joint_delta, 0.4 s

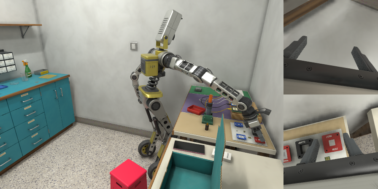R joints 73 84 -119 35 -31 34 -34, 314 -816 844, 43 -33 -84, -60 -80 0, 59. L joints -40 18 -13 60 22 42 47, 126 309 542, 86 -2 -51, -37 68 -64, 110. Torso joints 404. Base. Camera -550 -1454 1412, 26 90 -35, 96 -28 0

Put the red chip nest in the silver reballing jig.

R440475508469581494457500 B500500500
